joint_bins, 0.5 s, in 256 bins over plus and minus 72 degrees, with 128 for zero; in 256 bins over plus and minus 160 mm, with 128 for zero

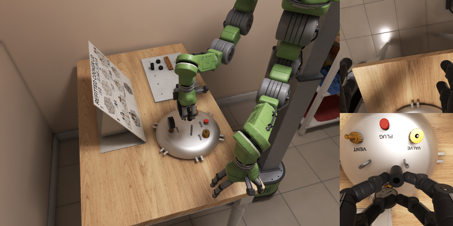R joints -46 32 21 62 112 157 62, 453 190 934, -1 -1 -100, -11 99 -1, 17, tips 18 -16 146, 18 17 147, -18 5 143, -18 -7 143. L joints 52 -7 79 39 123 144 -114, 356 553 938, 0 -1 -100, 100 -8 0, 126, tips 18 74 147, 18 -74 147, -18 -74 147, -18 74 147. Torso joints 715. Base. Camera 613 937 1730, -8 -69 -72, -99 15 -3

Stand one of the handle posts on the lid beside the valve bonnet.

125 135 118 127 137 118 140 5 128 125 130 128 132 130 128 131 130 128 124 130 128 128 128 128 128 128 128 255 128 128 128 128 128 128 128 128 128 128 128 128 128 128 128 128
